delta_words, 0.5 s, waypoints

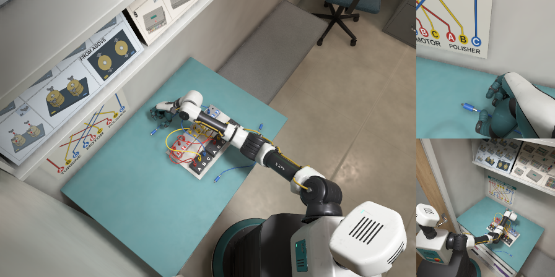R -163 1228 620, -33 85 -41, -78 0 63, 13, tips 17 27 106, 17 67 108, 6 43 74, -10 40 65, -21 39 59. Base. Camera 1272, 5 91 41, 100 -5 0

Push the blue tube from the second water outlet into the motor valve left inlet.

R left 16 down 21 near 18 cw 3 close 1t500500500i500500500m500500500r500500500l500500500 B500500500
